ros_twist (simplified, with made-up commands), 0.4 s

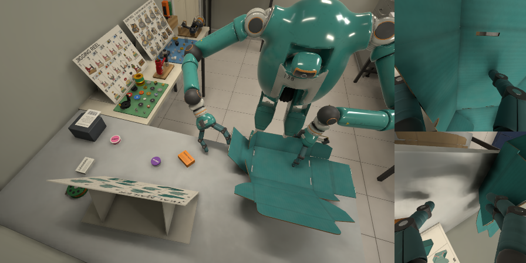R 483 -284 842, 43 60 -67, -27 80 54, 98, tips 0 -59 146, 12 57 147, -12 57 147. L 387 51 790, 13 -21 -97, 99 6 12, 109, tips 0 64 146, 12 -63 147, -12 -63 147. Base. Camera 1007 -167 1580, -60 -23 -77, -32 95 -4

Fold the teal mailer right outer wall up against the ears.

right_twist: {linear: {x: 0.135, y: 0.041, z: 0.030}, angular: {x: 0.14, y: 0.25, z: 0.22}}
right_gripper: {position: 0.105}
right_thumb: {thumb_x: 0.000, thumb_y: 0.000, thumb_z: 0.000}
right_index: {index_x: 0.000, index_y: 0.000, index_z: 0.000}
right_middle: {middle_x: 0.000, middle_y: 0.000, middle_z: 0.000}
left_twist: {linear: {x: -0.002, y: 0.001, z: 0.001}, angular: {x: 0.00, y: 0.00, z: 0.00}}
left_gripper: {position: 0.094}
left_thumb: {thumb_x: 0.000, thumb_y: 0.000, thumb_z: 0.000}
left_index: {index_x: 0.000, index_y: 0.000, index_z: 0.000}
left_middle: {middle_x: 0.000, middle_y: 0.000, middle_z: 0.000}
cmd_vel: {linear: {x: 0.000, y: 0.000}, angular: {z: 0.000}}
